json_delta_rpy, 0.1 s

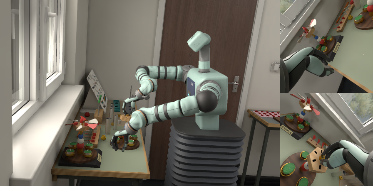R 462 58 184, 5 2 -100, 99 -14 5, 5, tips 13 30 104, 20 51 105, 6 44 105. L 499 377 113, 0 0 -100, -91 42 0, 19, tips 13 -24 105, 20 -55 105, 5 -55 105. Base. Camera 532 1634 689, -8 -97 -23, -99 6 9

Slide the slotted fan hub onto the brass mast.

{"right": {"position": {"x": 0.1, "y": 0.2, "z": -0.7}, "grip": 0.03, "thumb": {"thumb_x": -1.0, "thumb_y": -3.5, "thumb_z": 1.0}, "index": {"index_x": 0.9, "index_y": 4.1, "index_z": 1.0}}}
